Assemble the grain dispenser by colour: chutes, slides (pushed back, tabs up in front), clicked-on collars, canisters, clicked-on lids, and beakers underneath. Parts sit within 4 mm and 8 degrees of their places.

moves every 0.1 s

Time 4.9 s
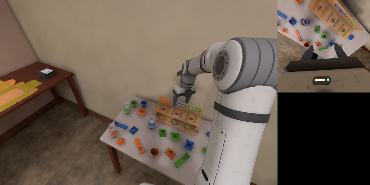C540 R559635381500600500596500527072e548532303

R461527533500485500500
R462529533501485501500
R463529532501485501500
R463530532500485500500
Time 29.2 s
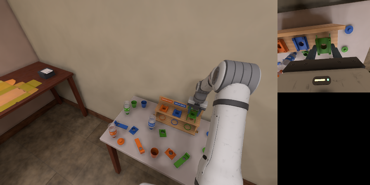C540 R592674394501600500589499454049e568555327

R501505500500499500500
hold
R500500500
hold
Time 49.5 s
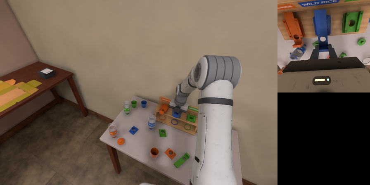C540 R562677391501600502589500455030e552551326

R502507499500499499500
R500503500
R500501500500500500500
hold
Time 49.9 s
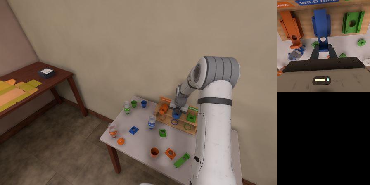C540 R563678391501600502589500455030e553552327

hold
hold
R500503501
R500507502500501500500
R500509501
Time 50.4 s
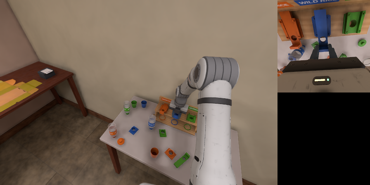C540 R563679392501600502589500455030e553553328

R500509501
R501508501
R502506503
R503504504
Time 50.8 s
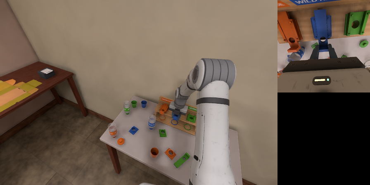C540 R563683392501600502589500454030e554555330

R502502504
hold
R500500501
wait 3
R500500500500500500513
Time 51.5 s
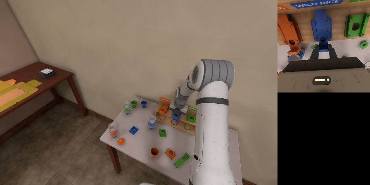C540 R564683393501600502589500454030e554556331

hold
hold
hold
hold
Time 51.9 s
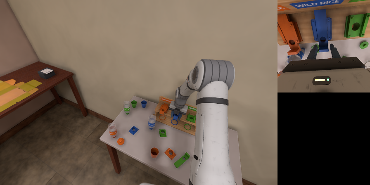C540 R564683393501600502589500454043e554556331

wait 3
R500492500
R500484500
R500478499500498500500
R501479497500496500500
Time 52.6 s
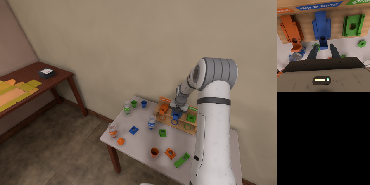C540 R564678393501600502589500455043e553553329

R502483493499491500500
R502489489499486501500
R502493487499482501500
R503496486499481501500
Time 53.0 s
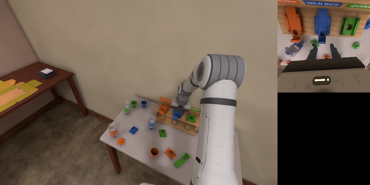C540 R564673390500600501596500471043e554549324

R504498485498480500500
R504500484498480500509
R503500485498479500500
R503501485498479500500
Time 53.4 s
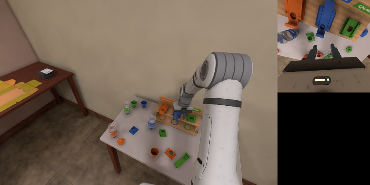C540 R566673384500600499600500500051e554547322

R503501485498480500500
R503502485499480500500
R503502485499480500500
R504503485498480500500
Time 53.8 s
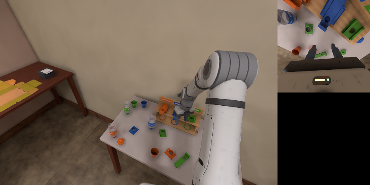C540 R567674378501600497596500528052e555545320

R504503486498480500500
R504504485499479499500
R504504485499479499500
R503504485499480499500
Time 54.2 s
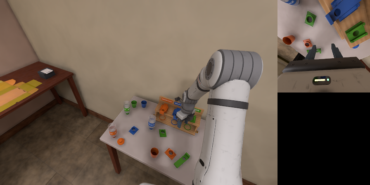C540 R569675372503600496584499555052e555544318

R503505485498480499500
R504505485498480499500
R504505485499480499500
R504505486499480499500
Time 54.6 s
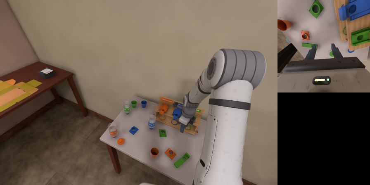C540 R570677366506600495565500576052e556543317

R503506486499480499500
R503506486499479499500
R504506486499479499500
R504506485499480499500
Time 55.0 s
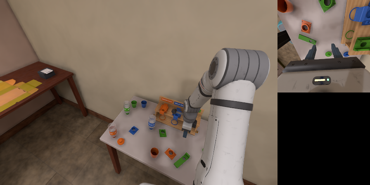C540 R572680360509600496540500591052e556542316

R504507485500480499500
R504508485500480499500
R504508486500480498500
R503509487500480498500
